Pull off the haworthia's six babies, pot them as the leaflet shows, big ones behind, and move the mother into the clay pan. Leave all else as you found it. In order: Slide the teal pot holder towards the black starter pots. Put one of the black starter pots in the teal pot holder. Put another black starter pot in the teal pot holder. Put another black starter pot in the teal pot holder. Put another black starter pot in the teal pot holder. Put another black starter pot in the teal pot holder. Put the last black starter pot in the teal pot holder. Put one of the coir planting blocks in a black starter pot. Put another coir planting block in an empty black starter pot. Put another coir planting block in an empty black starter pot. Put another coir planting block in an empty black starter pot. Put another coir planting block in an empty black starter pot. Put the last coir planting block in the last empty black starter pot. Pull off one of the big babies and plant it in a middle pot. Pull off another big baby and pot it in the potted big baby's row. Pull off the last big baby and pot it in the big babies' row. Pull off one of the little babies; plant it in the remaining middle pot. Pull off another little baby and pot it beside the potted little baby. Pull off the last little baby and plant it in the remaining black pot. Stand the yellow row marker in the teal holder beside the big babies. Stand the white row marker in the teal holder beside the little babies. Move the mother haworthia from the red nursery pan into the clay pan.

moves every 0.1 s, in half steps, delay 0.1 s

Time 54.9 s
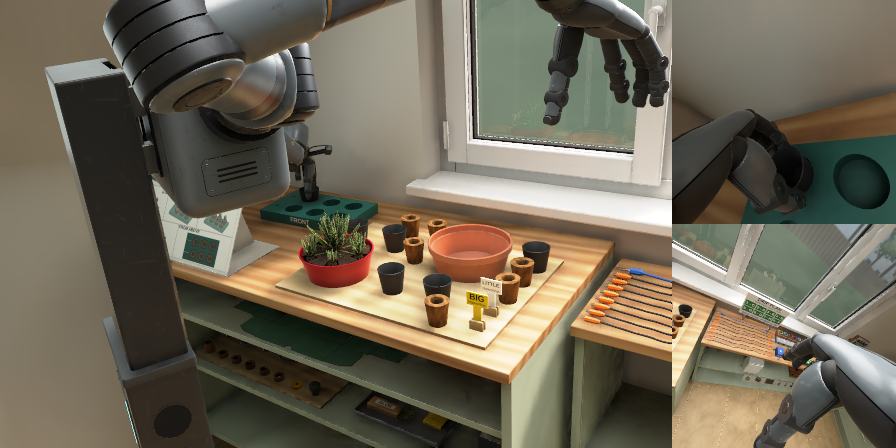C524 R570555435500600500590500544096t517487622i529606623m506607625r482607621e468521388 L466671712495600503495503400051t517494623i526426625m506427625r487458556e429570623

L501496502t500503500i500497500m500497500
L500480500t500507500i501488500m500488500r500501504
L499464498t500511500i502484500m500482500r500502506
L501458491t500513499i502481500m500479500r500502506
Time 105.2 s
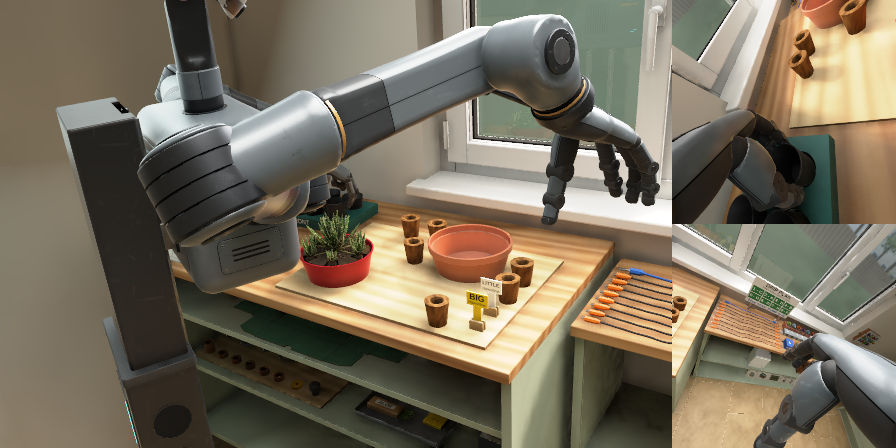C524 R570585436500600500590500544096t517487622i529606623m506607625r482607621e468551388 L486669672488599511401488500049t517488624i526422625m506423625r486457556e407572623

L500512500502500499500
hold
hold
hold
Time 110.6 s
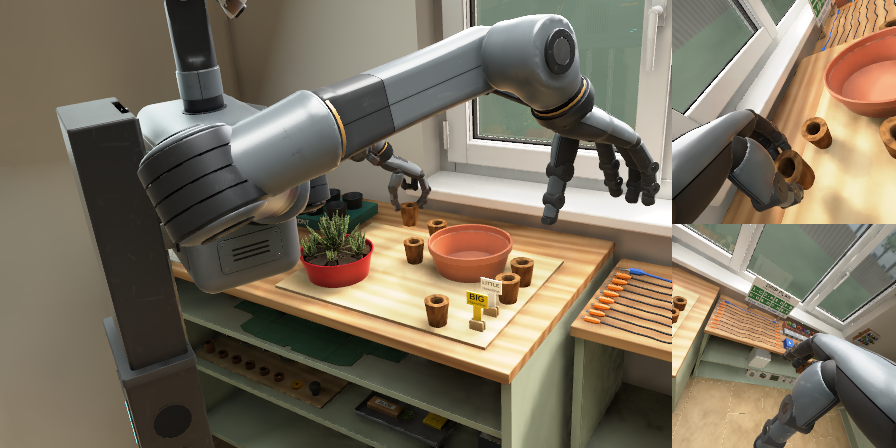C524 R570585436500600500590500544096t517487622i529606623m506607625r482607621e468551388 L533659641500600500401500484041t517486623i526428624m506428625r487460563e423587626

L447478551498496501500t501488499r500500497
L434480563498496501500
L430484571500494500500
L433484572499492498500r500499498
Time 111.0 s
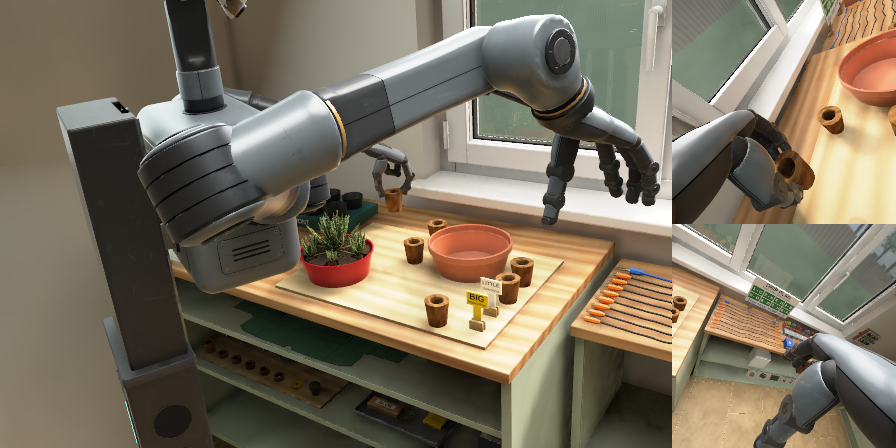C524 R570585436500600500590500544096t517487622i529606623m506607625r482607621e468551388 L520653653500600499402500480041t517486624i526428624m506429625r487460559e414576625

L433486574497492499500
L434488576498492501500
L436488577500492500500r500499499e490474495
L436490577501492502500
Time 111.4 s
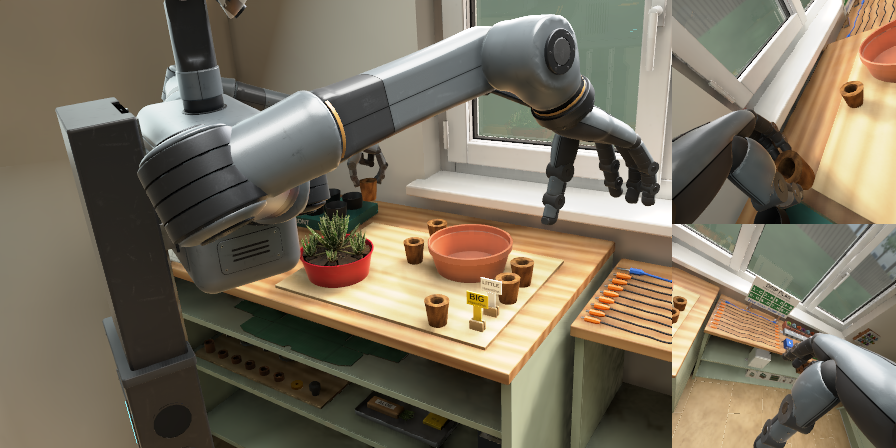C524 R570585436500600500590500544096t517487622i529606623m506607625r482607621e468552388 L506650670501600498403501474041t517486624i526428624m506429625r487459557e409569623

L439488578501494502500
L436492577501494502500
L436494577501494502500
L434494576501494502500
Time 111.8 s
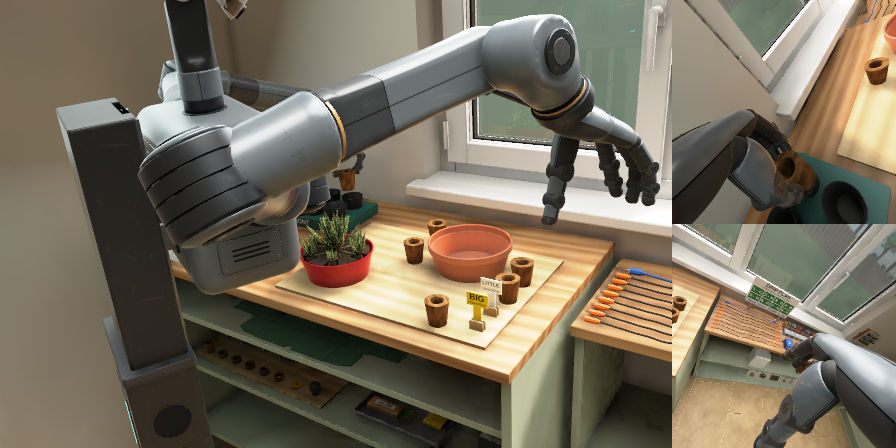C524 R570585435500600500590500544096t517487622i529606623m506607625r482607621e468552388 L493648685501600499405500470041t517486624i526428624m506429625r487458557e409569623

L431498572503494501500
L430502571503494501500
L430508564
L434514557500498500500
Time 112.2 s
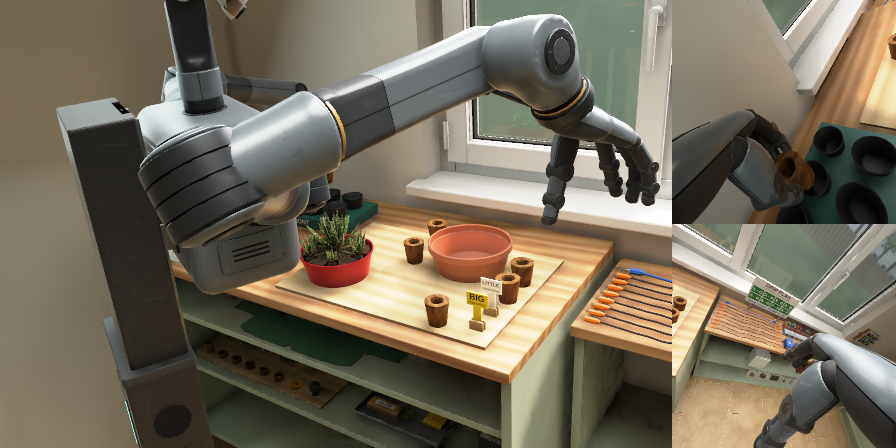C524 R570585435500600500590500544096t517487622i529606623m506607625r482607621e468552388 L476648703500600500406500466041t517486624i526428624m506429625r487458557e411575624

L448520542
L468522525
L487512512
L497502503
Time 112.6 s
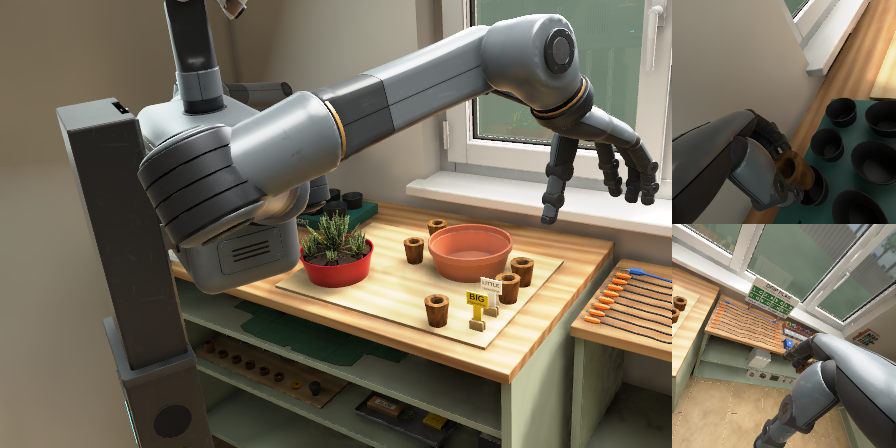C524 R569585436500600500590500544096t517487622i529606623m506607625r482607621e468552388 L467652711500600499406500465041t517486624i526428624m506429625r487458557e414580625

hold
hold
L498512501
L499526503
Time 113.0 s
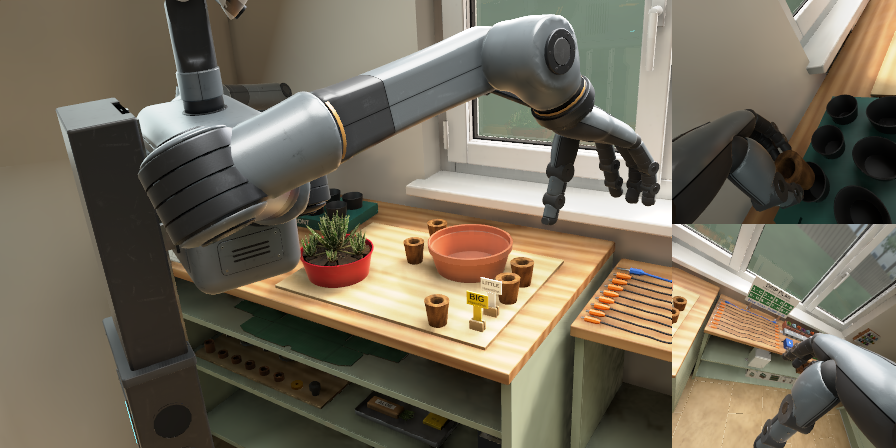C524 R570585435500600500590500544096t517487622i529606623m506607625r482607621e468552388 L466652711500600500406500465041t517486624i526428624m506429625r487458557e414581625

L499534503
L499534503
L500534500
L500532500
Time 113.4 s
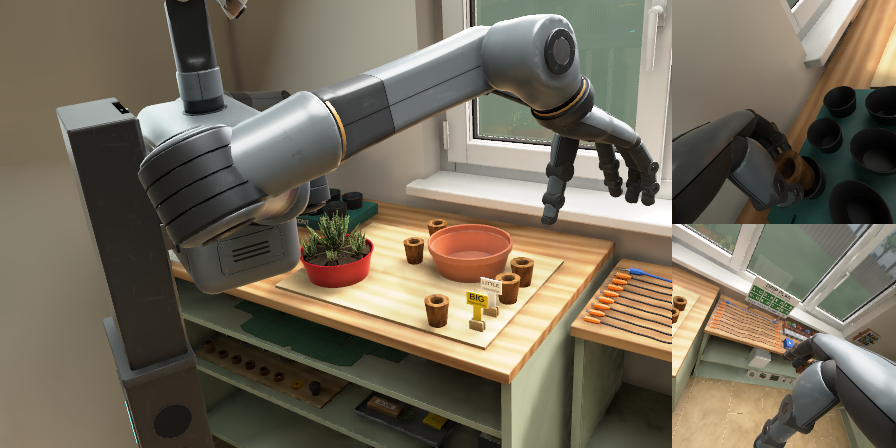C524 R570585436500600500590500544096t517487622i529606623m506607625r482607621e468552388 L466659712500600499406499465041t517486624i526428624m506429625r487458557e417585625

L500526500
L500520500
L500510500
hold
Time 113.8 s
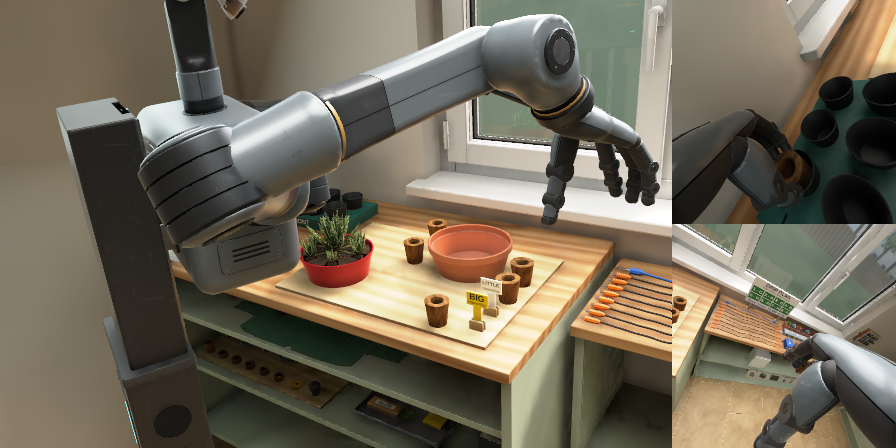C524 R570585436500600500590500544096t517487622i529606623m506607625r482607621e468552388 L466665711499600499406499465041t517486624i526428624m506429625r487458557e420590625

hold
L500500500t502489499r500499499
L500502500t501495500i500502500m500503500
Lt499500500i500499500m500499500r500501500
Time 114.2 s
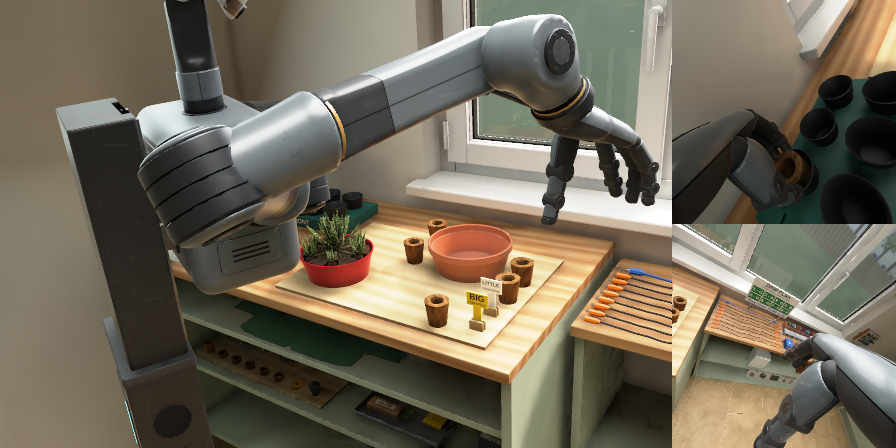C524 R570585435500600500590500544096t517487622i529606623m506607625r482607621e468552388 L466666711500600500406499465041t517486624i526428624m506429625r486458557e420590625

L500502500t499501500r500501501
Lt499501500i500498500m500498500
Lt500502500i500498500m500498500
L500498500t500503500i500497500m500496500
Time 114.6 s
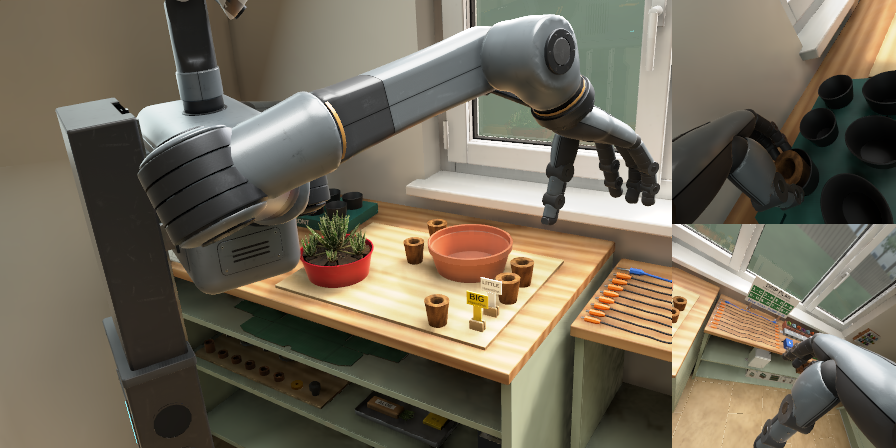C524 R570585435500600500590500544096t517487622i529606623m506607625r482607621e468552388 L466666711500600500406500465045t517488624i526427625m506427625r487458557e420590625

L500482500t500507500i501489500m500486500r500501504
L500466500t500511500i501484500m500482500r500501505e485470500
L506460492t500512500i502484500m500484500r500501505
L516462478499502498500t500507500r500501506
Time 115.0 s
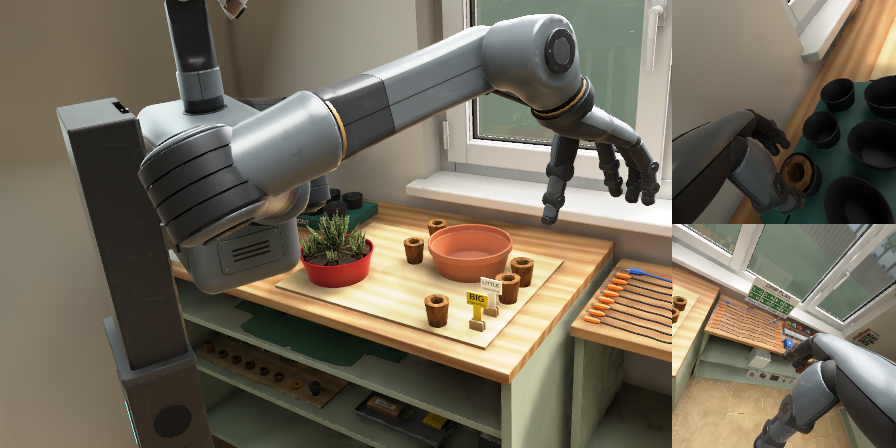C524 R570585436500600500590500544096t517487622i529606623m506607625r482607621e468552388 L466662712499600500406499465063t516495624i527416625m506415625r487459560e418587625

L534476456500506500500t500502500
L549488436500512500500
L558496425500516500500
L566496424500518500500
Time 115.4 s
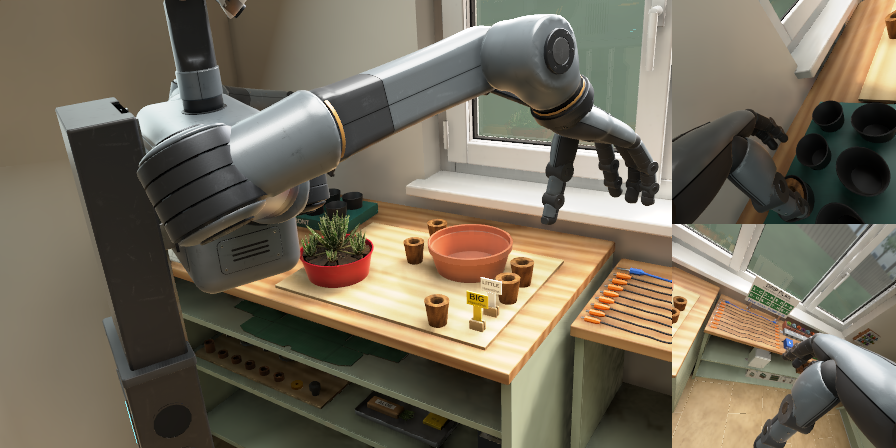C524 R569585436500600500590500544096t517487622i529606623m506607625r482607621e468551388 L474656701500600500404500471078t516501624i528407625m506406625r487460566e409576624

L571496427499520498500r500500501
L572498431499522498500t500499500
L575498432499524498500
L577498433500524500500
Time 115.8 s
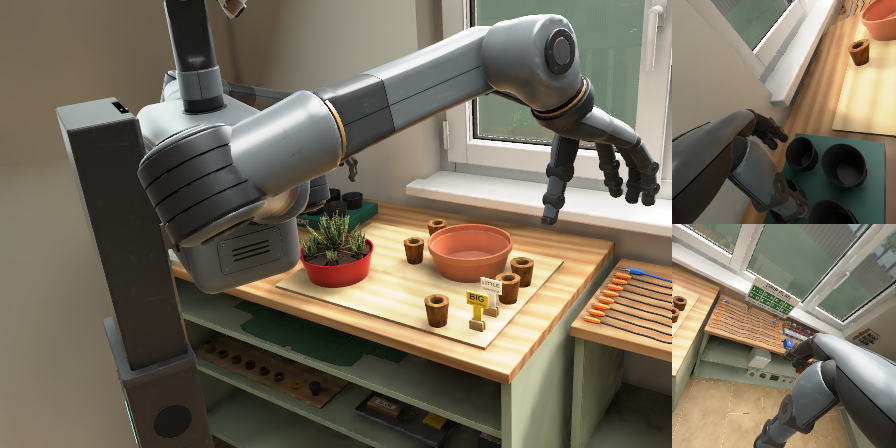C524 R570585435500600500590500544096t517487622i529606623m506607625r482607621e468551388 L488656687500600501401500484078t516501624i528407625m506406625r487460567e409574624

L578498435500524500500e528512508
L581496437499526498500
L580496435499526498500
L578496435500526500500
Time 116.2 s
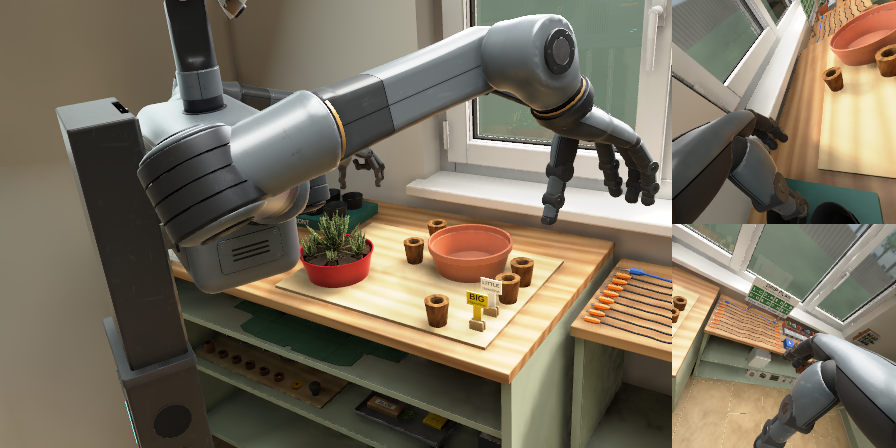C524 R570585436500600500590500544096t517487622i529606623m506607625r482607621e468551388 L506655672501600500400501503077t517500624i528407625m506406625r487460567e414577625

L577496433500528500500
L575496432500528500500
L574496430500526500500e551520503
L574496428498524501500
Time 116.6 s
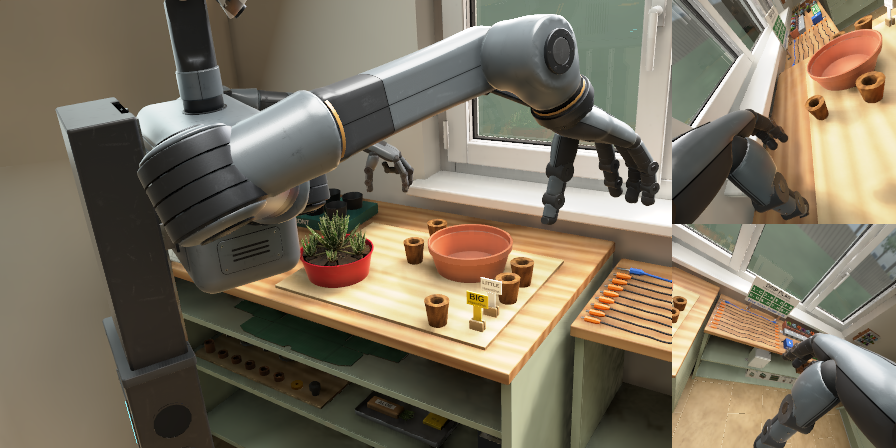C524 R570585436500600500590500544096t517487622i529606623m506607625r482607621e468551388 L523654657500600500403500524077t517500624i528407625m506406625r487460567e424584626

L569494426500522500500
L564496425500520500500
L562498426500518500500
L558502431499516498500
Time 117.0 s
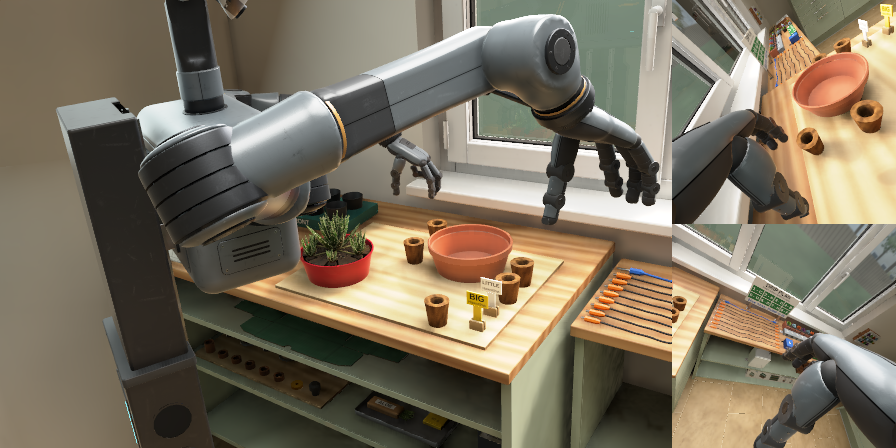C524 R570585436500600500590500544096t517487622i529606623m506607625r482607621e468552388 L538654641500600500409500540077t517500624i528407625m506406625r487460567e435588626

L544510446499510498500e536510493
L526516464
L512510486
L503504497500500500500
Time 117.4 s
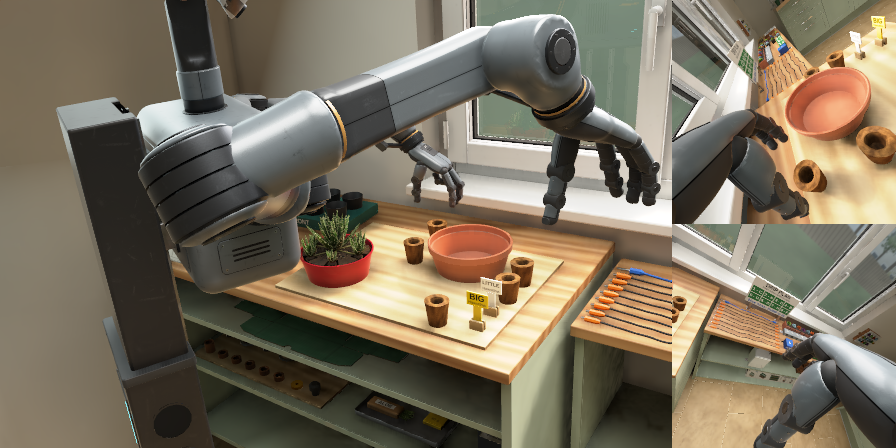C524 R570585435500600500590500544096t517487622i529606623m506607625r482607621e468551388 L548655629500600500412500548077t517500624i528407625m506406625r487460567e443591624

hold
hold
L498512501t500499500i500503500m500503500
L497524499t500497500i500505500m500505500
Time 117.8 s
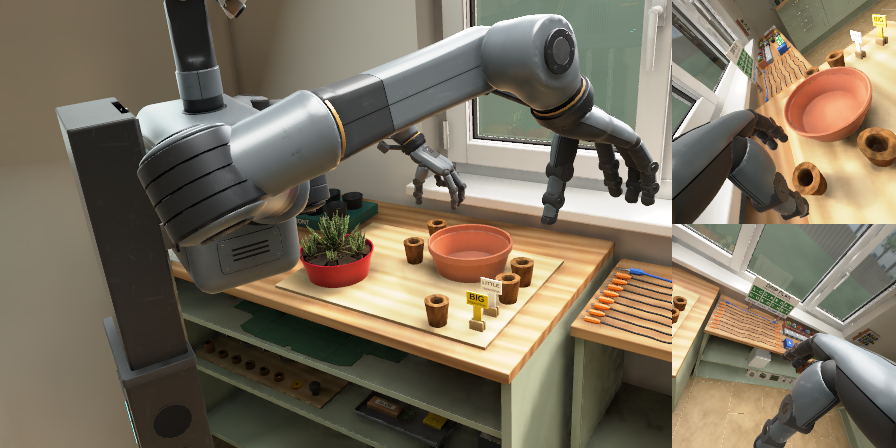C524 R570585436500600500590500544096t517487622i529606623m506607625r482607621e468551388 L549656629500600500412500548077t517500624i528407625m506406625r487460567e444592624

L497534499
L498538501t500497500i500505500m500505500
L500540500t500497500i500505500m500505500
L500538500t500497500i500505500m500505500
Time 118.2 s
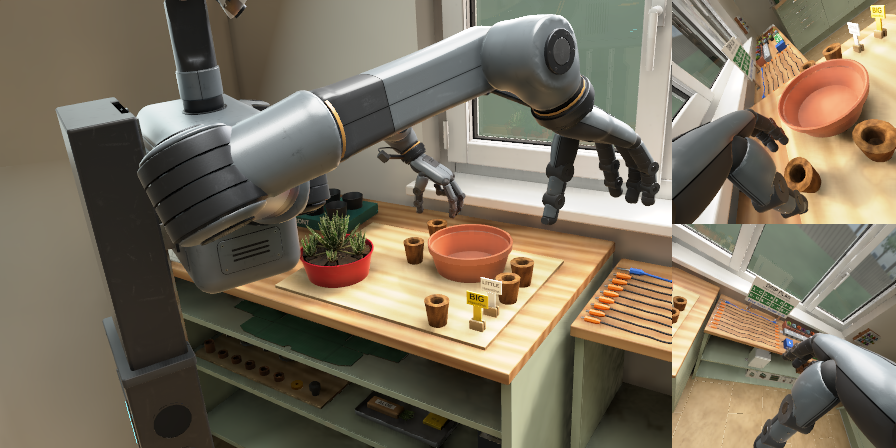C524 R570585436500600500590500544096t517487622i529606623m506607625r482607621e468551388 L548663629500600500412500548069t517497624i527412625m506411625r487460567e444594623

L500530500t500497500i500505500m500505500
L498520501t500497500i500505500m500505500
L500510500t500497500i500505500m500505500
L500502500t500497500i500505500m500505500
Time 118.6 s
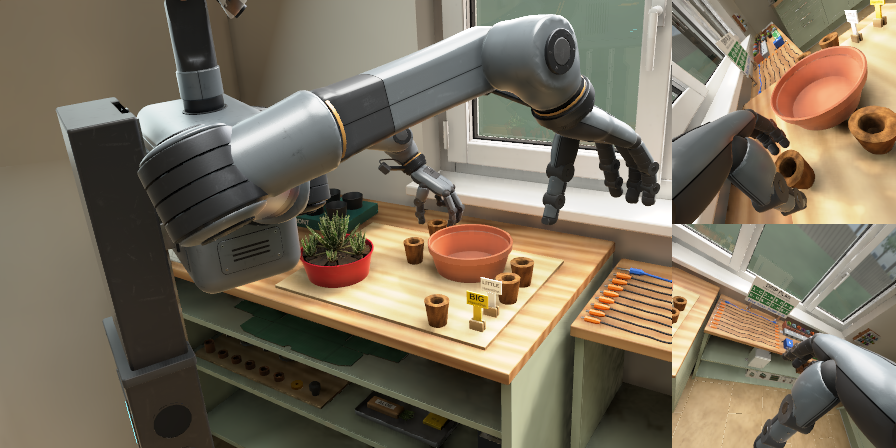C524 R570585436500600500590500544096t517487622i529606623m506607625r482607621e468551388 L548669629500600500412500548059t517494624i527418625m506418625r487460567e445598622

Lt500497500i500505500m500505500
Lt500497500i500505500m500505500
Lt500496500i500505500m500505500
Lt500496500i500505500m500505500
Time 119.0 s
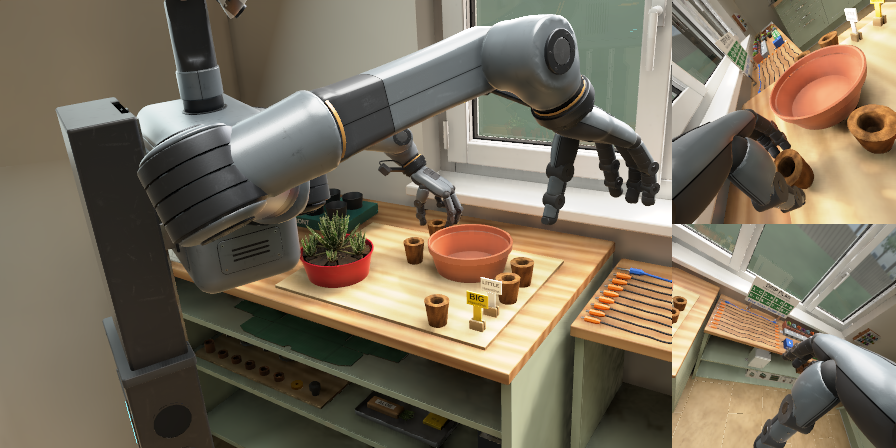C524 R570585435500600500590500544096t517487622i529606623m506607625r482607621e468551388 L548670629500600500412500548050t517490624i526424625m506424625r487460567e445598622

Lt500496500i500505500m500506500
Lt500495500i500505500m500506500
Lt500498500i500501500m500501500
L500498500t500493499i500502499m500501498r500500498
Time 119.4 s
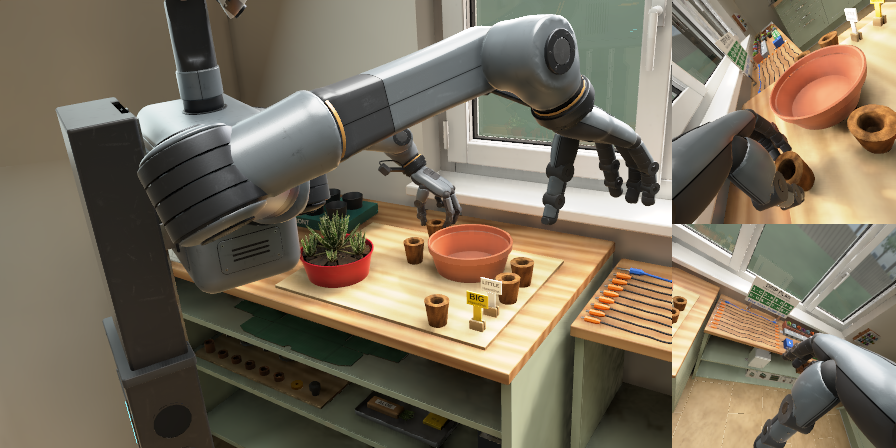C524 R570585436500600500590500544096t517487622i529606623m506607625r482607621e468551388 L548670629500600500412500548042t517488624i526429625m506429625r487460567e445598622

L500482500t501489499i500503499m500503498r500500497
L500462500t501488499i500505499m500505498
L498446501t501488499i499507499m500507499r500500497
L493442504r500500497e487468511
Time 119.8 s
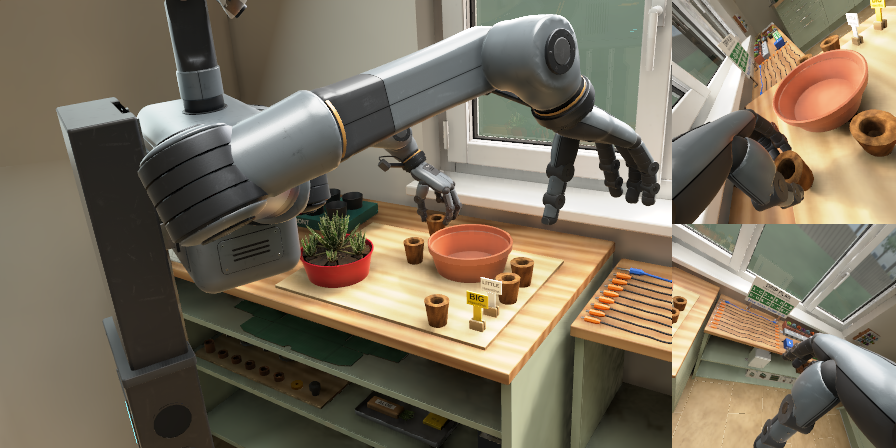C524 R570585436500600500590500544096t517487622i529606623m506607625r482607621e468551388 L548664629500600500412500548041t517486624i526429625m506428624r487460564e444595623

L477454520r500500497
L456470541r500500497
L437480558498496501500
L425484568498492501500r500499497
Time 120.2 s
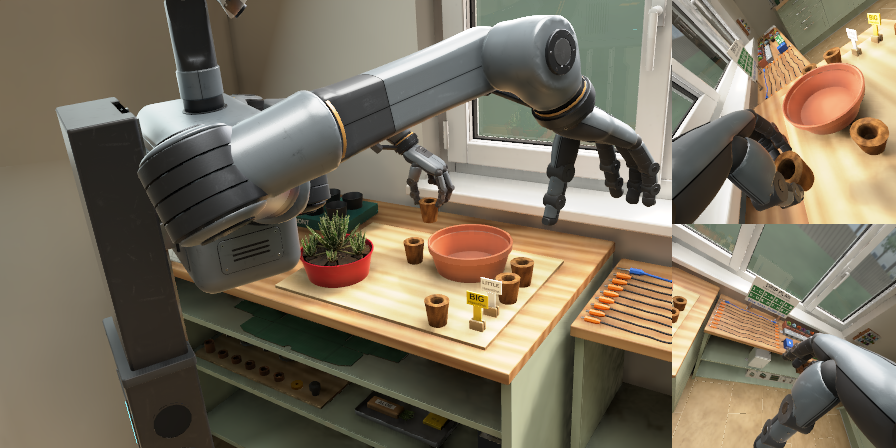C524 R570585435500600500590500544096t517487622i529606623m506607625r482607621e468551388 L542655635500600500412500547041t517487624i526429625m506429625r487460560e436589626

R499498503 L419486570500488500500
R500500500 L421488567499486498500
R499500498 L420488565497484499500r500499499e441462500
L418490564497480499500
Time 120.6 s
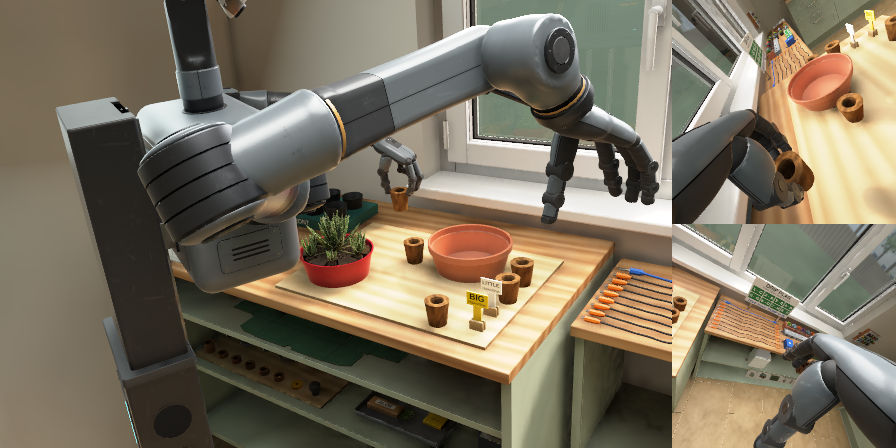C524 R570585436500600500590500544096t517487622i529606623m506607625r482607621e468551388 L526653648501600500408501540041t517487624i526430625m506429625r487459558e425585626

L416490565497480499500
L416490565497480499500r500499499
L415490563500478500500
L414490561500478500500
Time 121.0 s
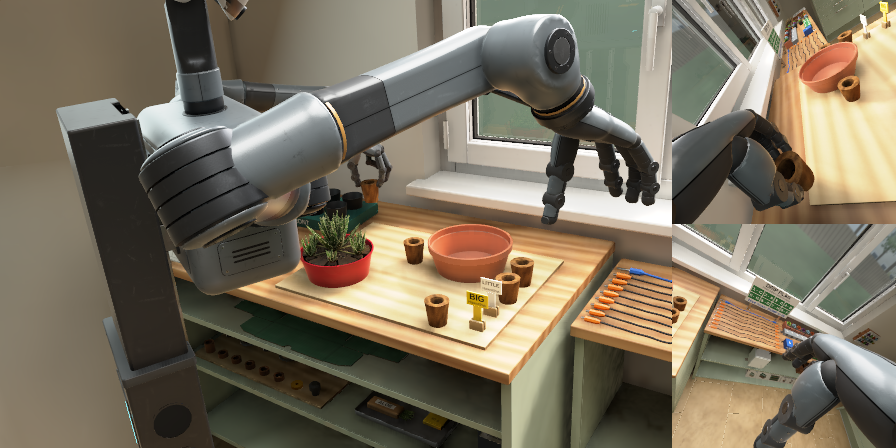C524 R569585436500600500590500544096t517487622i529606623m506607625r482607621e468552388 L505650664503600498403503523041t517487624i526430625m506429625r487458557e411574624

L416490560498478501500
L414490561501478502500
L414494559501480504500
L412496560501480504500
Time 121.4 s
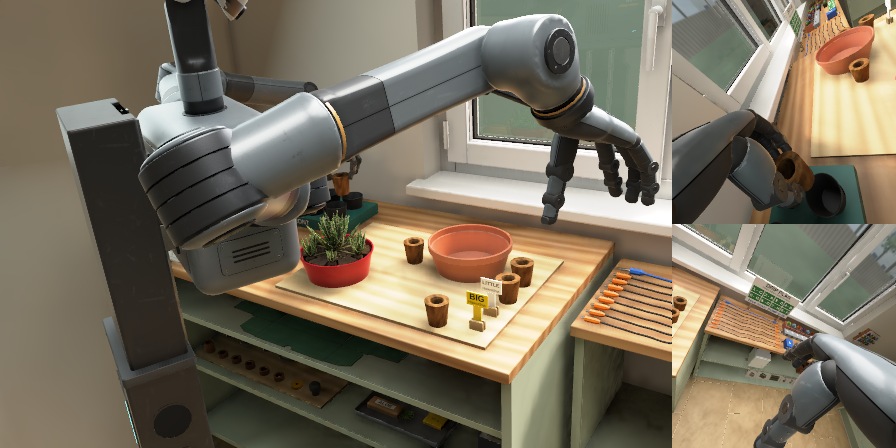C524 R570585436500600500590500544096t517487622i529606623m506607625r482607621e468552388 L489648676503600499400503509041t517487624i526430625m506429625r486457557e406569622

L411498558501480504500
L410500554501482502500
L410506548501484502500
L416514539501486502500
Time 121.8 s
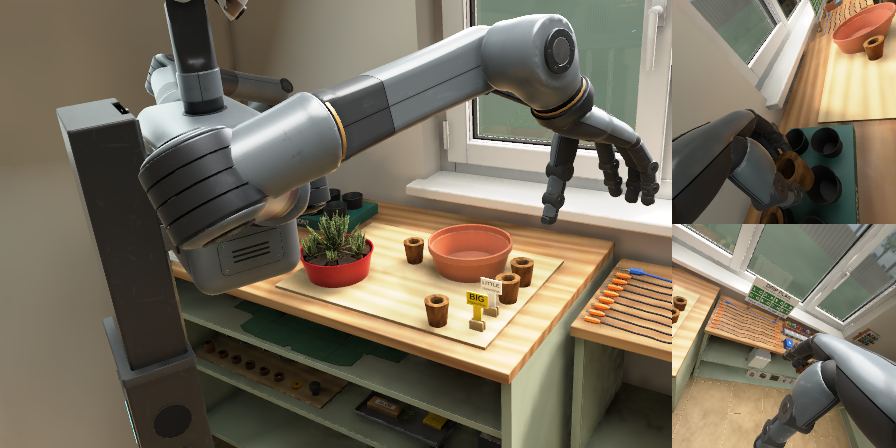C524 R570585436500600500590500544096t517487622i529606623m506607625r482607621e468552388 L469648689501600500400501494041t517487624i526430625m506429625r486457557e403565621

L438522528501490502500
L459524517498492501500
L482516508
L496506501
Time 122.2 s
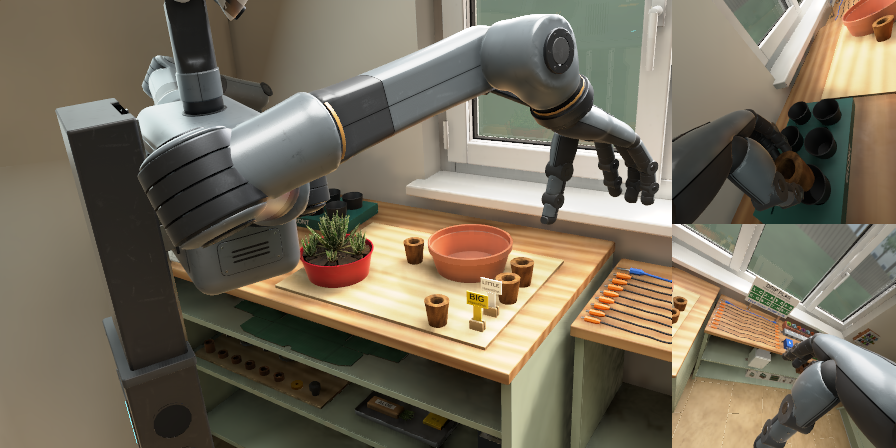C524 R569585436500600500590500544096t517487622i529606623m506607625r482607621e468552388 L454652695500600499401500485041t517487624i526430625m506429625r486457557e402567621

L500500500503500501500
hold
hold
L501512497
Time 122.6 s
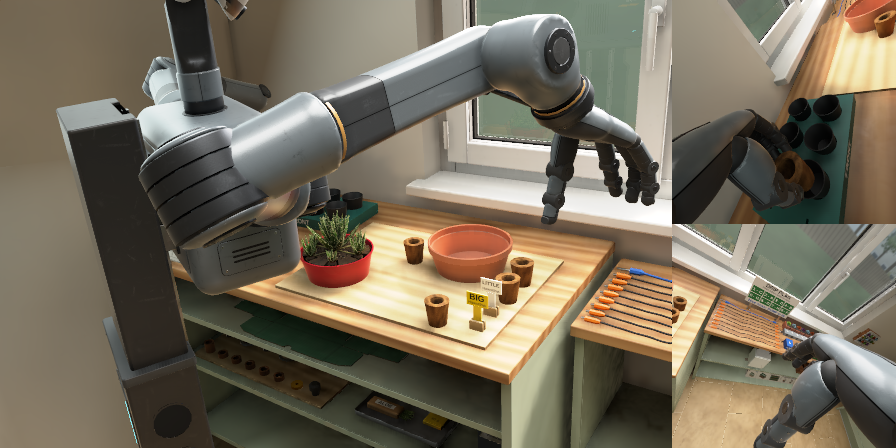C524 R570585436500600500590500544096t517487622i529606623m506607625r482607621e468552388 L454653695500600500401500485041t517487624i526430625m506429625r486457557e402567620

L504524499
L504532499
L504534499
L502534499e509520508
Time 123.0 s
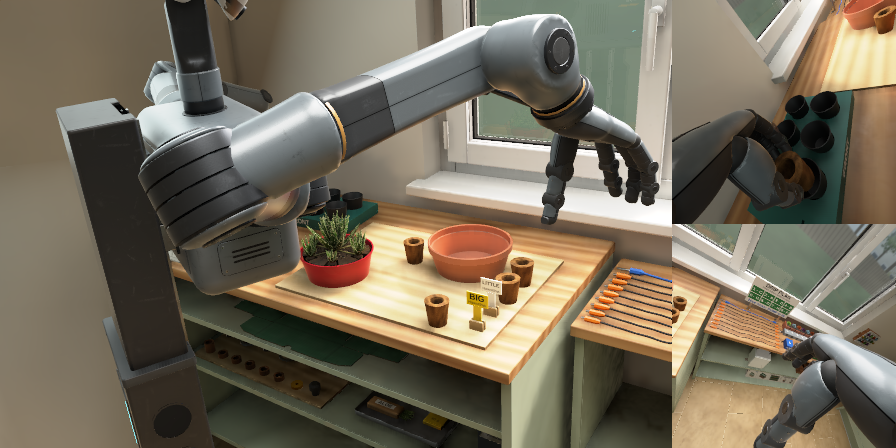C524 R569585436500600500590500544096t517487622i529606623m506607625r482607621e468552388 L454657695500600500401500485041t517487624i526430625m506429625r486457557e402569621

L502532499
L502526499
L499520498
L498508501
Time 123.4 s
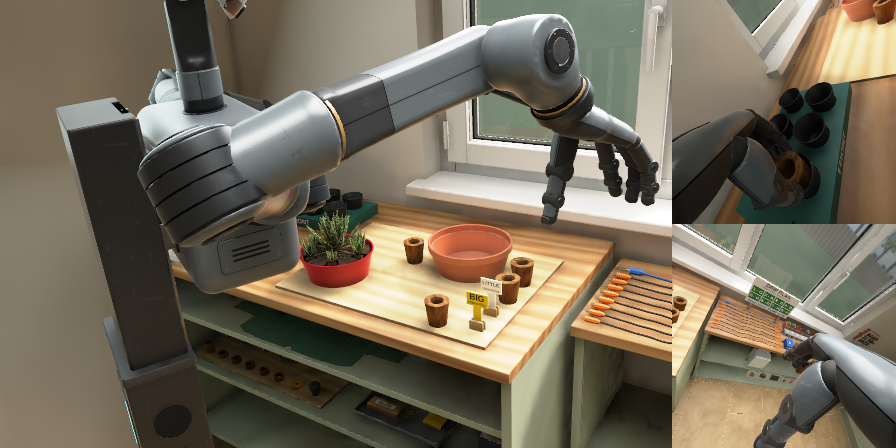C524 R570585436500600500590500544096t517487622i529606623m506607625r482607621e468552388 L455665695500600500401500485041t517487624i526430625m506429625r486457557e404574622

hold
hold
hold
L500502500t500494499i500503499m500503499
Lt499500500i500501500m500501500
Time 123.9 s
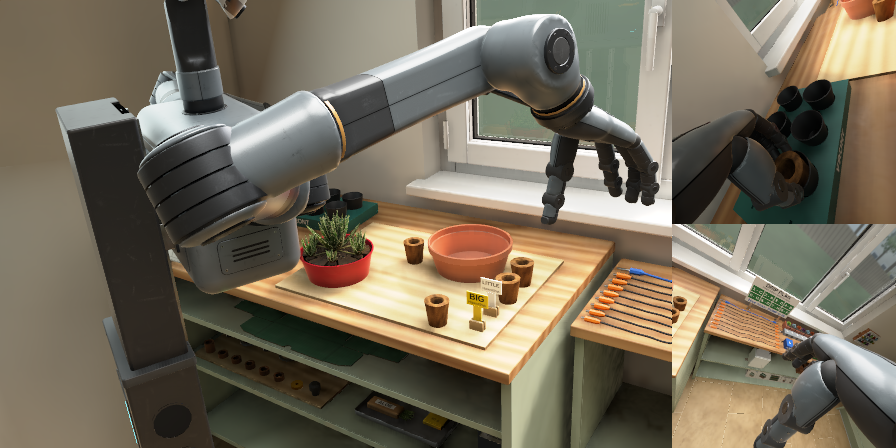C524 R569585436500600500590500544096t517487622i529606623m506607625r482607621e468552388 L455665695500600500401500485041t517487624i526430625m506429625r486457557e404575622

L500502500t500501500i500499500m500499500
Lt500501500i500498500m500498500
Lt501501500i500497500m500497500
L500496500t500502500i500497500m500497500
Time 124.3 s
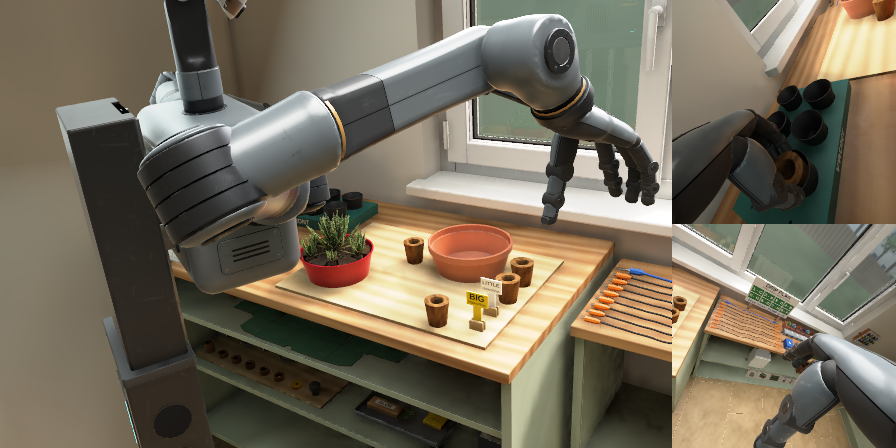C524 R569585436500600500590500544096t517487622i529606623m506607625r482607621e468552388 L455666695500600500401500485044t517489624i526428625m506428625r486457557e404575622

L500482500t500507500i501489500m500487500r500501504
L501464497t500511500i501484500m500482500r500502506
L510456493t500513500i502482500m500482500r500502507
L523454486t500508500r500501505
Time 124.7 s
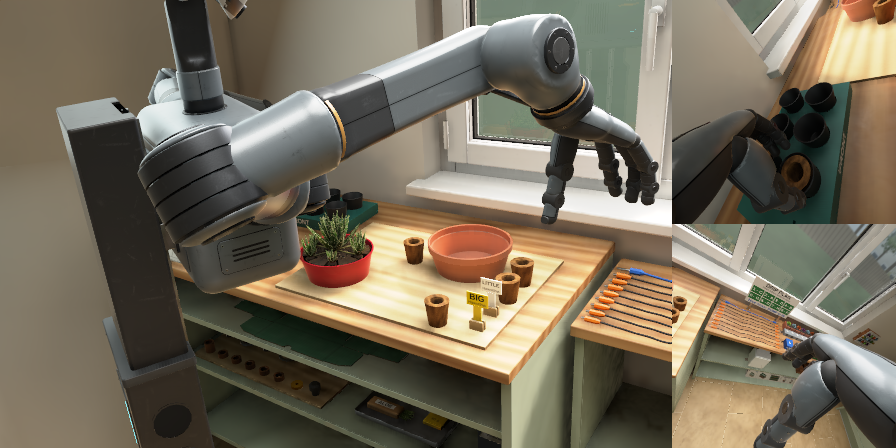C524 R570585436500600500590500544096t517487622i529606623m506607625r482607621e468552388 L455662695500600500401500485062t517495624i527418625m506416625r487459560e403572622

L545456475498498501500t500502500r500500504
L565458467498494501500t500498500
L577462459498492501500
L582464453499492503500r500500501
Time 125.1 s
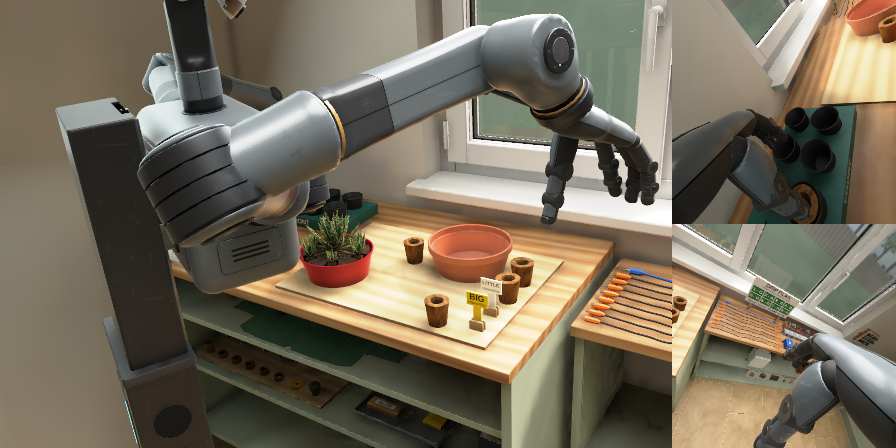C524 R569585436500600500590500544096t517487622i529606623m506607625r482607621e468552388 L466651689499600500402499482079t517501624i528406625m506406625r487459566e403562620

L582472447499492504500
L583480444499494504500
L584488440497494505500
L583494438498494507500
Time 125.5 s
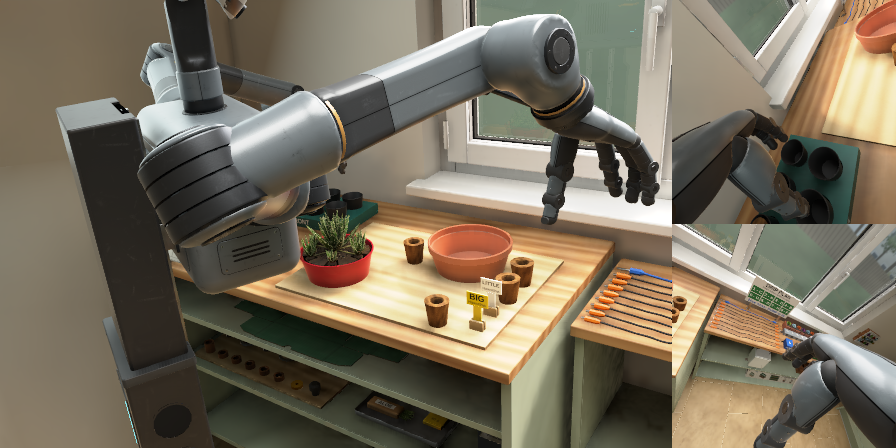C524 R569585435500600500590500544096t517487622i529606623m506607625r482607621e468552388 L482646679497600499403497477078t517501624i528406625m506406625r487460567e403559619

L581500438498494507500
L579504437497492505500
L578506435499488503500
L577508433501484502500
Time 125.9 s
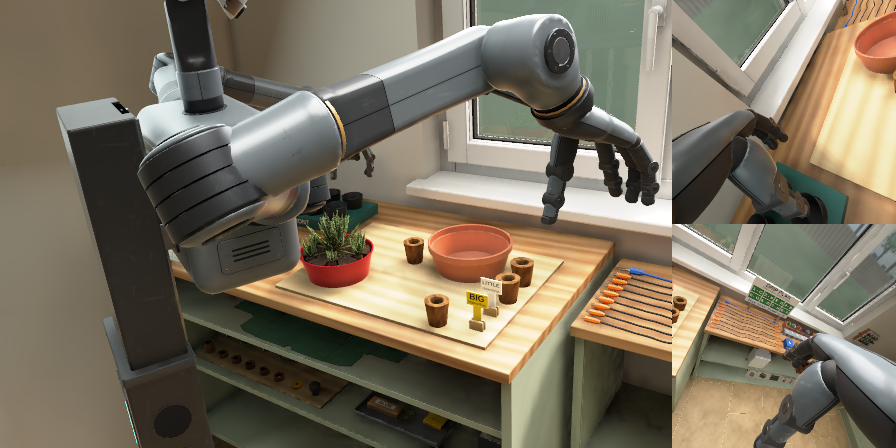C524 R570585436500600500590500544096t517487622i529606623m506607625r482607621e468552388 L500645665492600497404491472078t517501624i528406625m506405625r487460567e406565622

L575510432500480500500
L572510431501476497500
L569510426505472494500
L563510421504470492500e538550507
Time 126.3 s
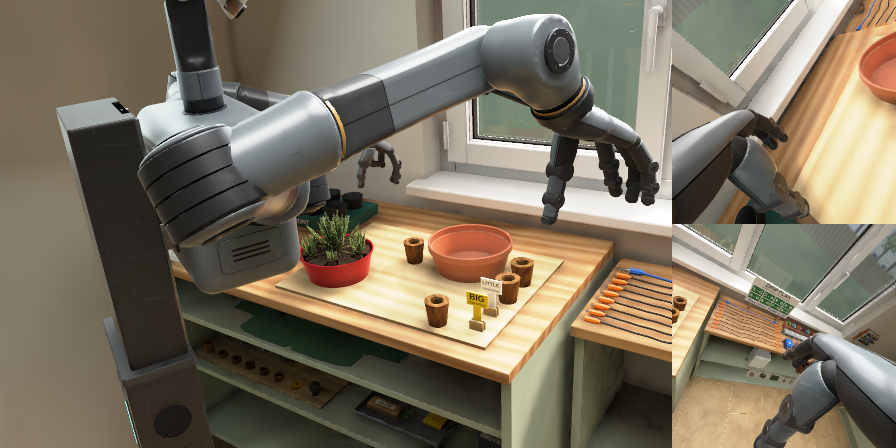C524 R570585436500600500590500544096t517487622i529606623m506607625r482607621e468552388 L517647650492600496410491458078t517501624i528406625m506405625r487460567e412576625

L555510417504470492500
L547512411505470494500
L531512406505472494500
L517512402505476496500
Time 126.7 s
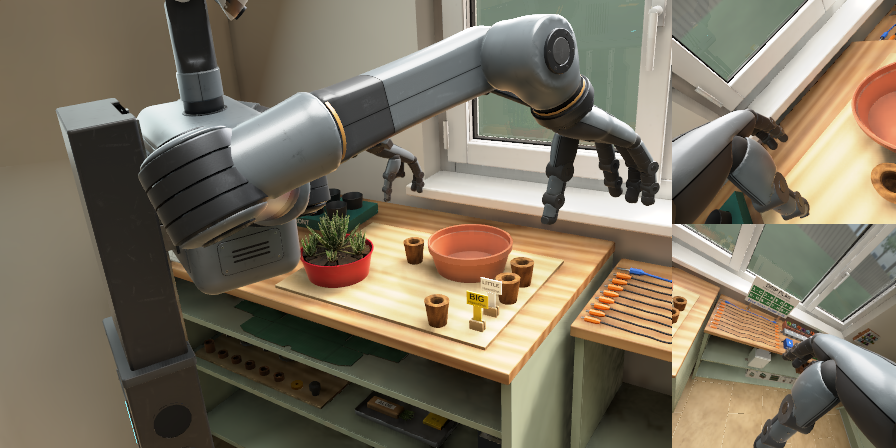C524 R570585436500600500590500544096t517487622i529606623m506607625r482607621e468552388 L530650631498600498421497439078t517501624i528406625m506405625r487460567e421588625

L504514402503480497500
L497518411501484497500
L496524434500490500500
L497524459501494502500
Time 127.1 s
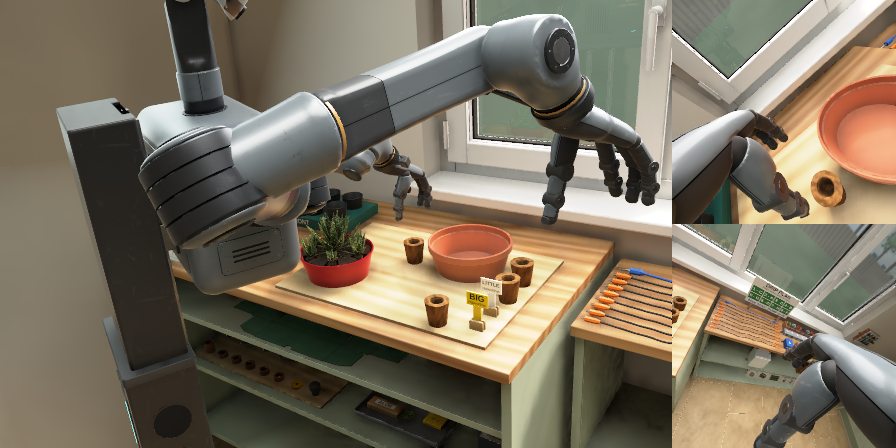C524 R570585435500600500590500544096t517487622i529606623m506607625r482607621e468552388 L532653610501600500432501427078t517501624i528406625m506405625r487460567e428600623

L498516480
hold
hold
hold
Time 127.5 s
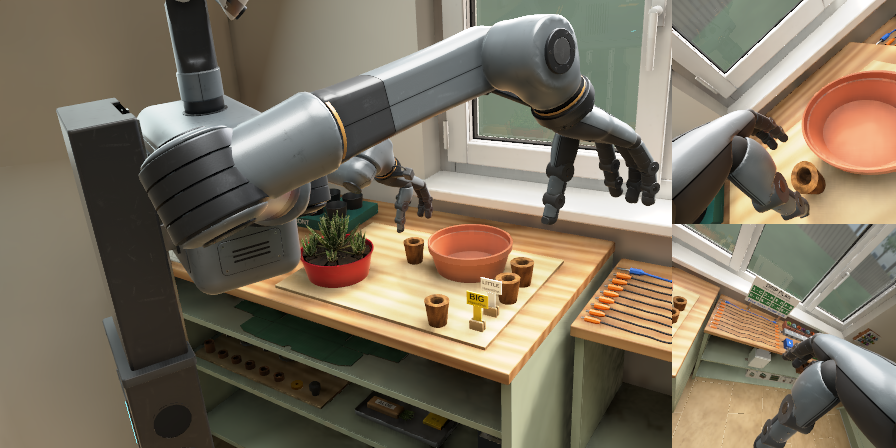C524 R570585436500600500590500544096t517487622i529606623m506607625r482607621e468552388 L531656604500600500434500425078t517501624i528406625m506405625r487460567e430604622

L501510502t500496500i500504500m500504500e500496500
L503524501
L503534503i500504500m500504500
L501540502498500501500t500497500i500505500m500505500
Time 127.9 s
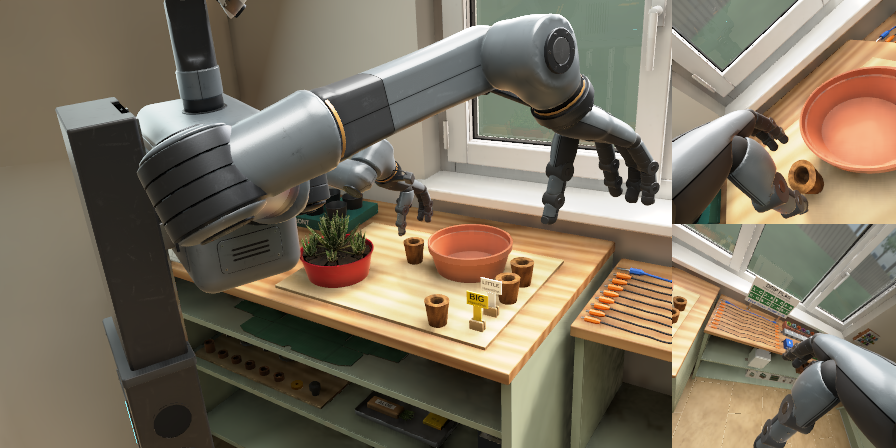C524 R570585436500600500590500544096t517487622i529606623m506607625r482607621e468551388 L532659605500600500434500425071t517497624i528410625m506409625r487460567e431604622

L500540500t500497500
L500536500t500497500i500505500m500505500
L500528500t500497500i500505500m500505500
L500520500t500497500i500505500m500505500
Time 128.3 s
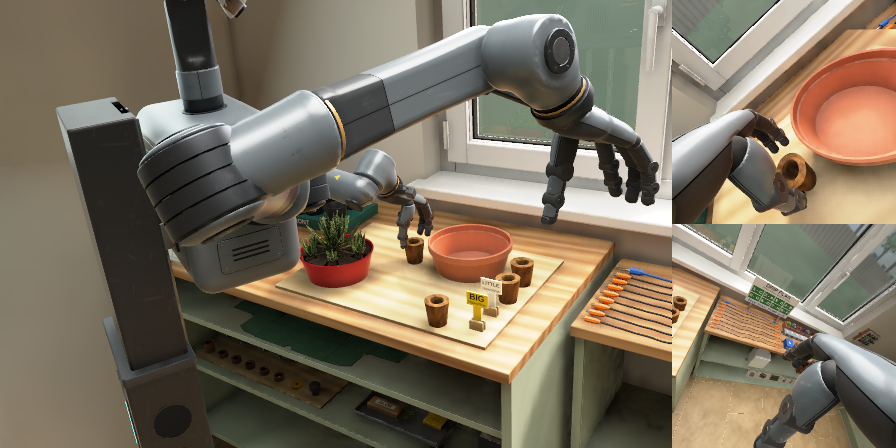C524 R570585436500600500590500544096t517487622i529606623m506607625r482607621e468551388 L532668605500600499434500425062t517494624i527416625m506415625r487460567e431608620

Lt500497500i500505500m500505500
Lt500497500i500505500m500506500
L500500500t500497500i500505500m500506500
Lt500496500i500505500m500506500
